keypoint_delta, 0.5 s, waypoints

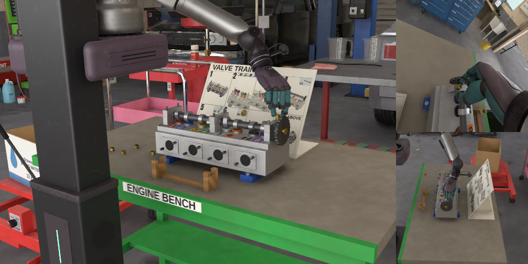R 220 323 1324, 0 100 0, 48 -1 -88, 12, tips 15 27 124, 15 65 125, 6 44 74, -10 40 66, -22 39 60. Base. Camera 499, -1 27 96, 100 3 0

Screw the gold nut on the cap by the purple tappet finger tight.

R501501499505499496494500508t500507500i500497500m500500500r500500500l501500500 B500500500
